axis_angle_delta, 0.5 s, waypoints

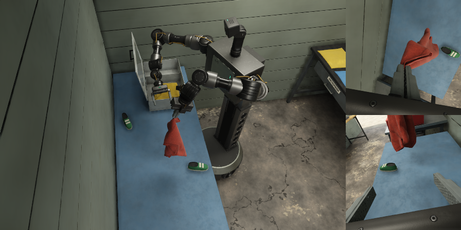R 495 -164 332, 25 86 -45, 96 -28 0, 109. L 613 172 634, 34 -15 -93, -85 38 -37, 2. Base. Camera 1086 885 1772, -33 -51 -80, -84 54 0

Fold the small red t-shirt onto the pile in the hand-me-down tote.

right position: 0.0 0.0 0.0
left position: 0.0 0.0 0.0; rotation: -0.32 -0.32 0.89 0.1; gripper: 0.0
base: 0.0 0.0 0.0
